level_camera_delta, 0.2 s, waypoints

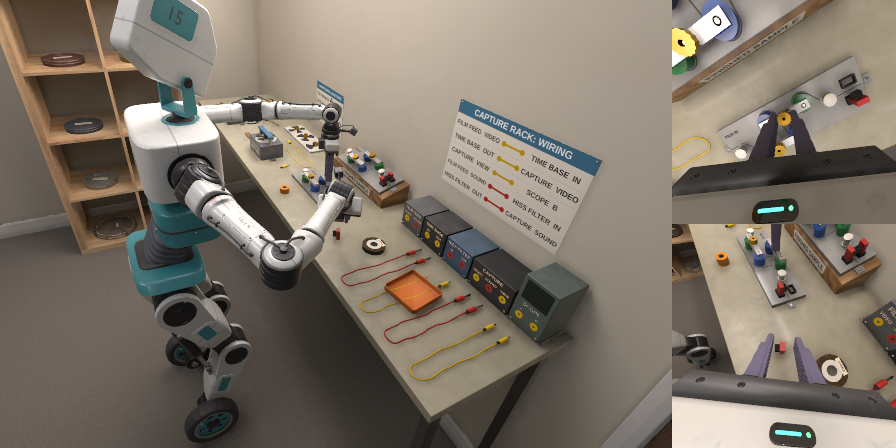R 58 727 1075, 4 75 65, 100 0 -6, 37. L 19 749 1401, 0 100 0, 13 0 -99, 24. Base. Camera 818, 4 57 82, 100 -7 0

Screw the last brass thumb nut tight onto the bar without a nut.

R500500500 L500500500500500500510 B500500500
